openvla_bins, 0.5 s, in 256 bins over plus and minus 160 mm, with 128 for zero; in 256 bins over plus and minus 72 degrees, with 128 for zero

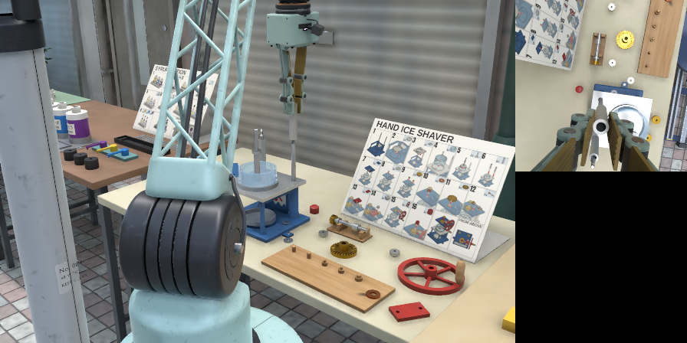R 96 -179 1472, 2 94 34, -69 27 -67, 21. Base. Camera 686, -3 -94 -35

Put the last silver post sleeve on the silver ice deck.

128 137 131 128 128 128 0 128 128 128
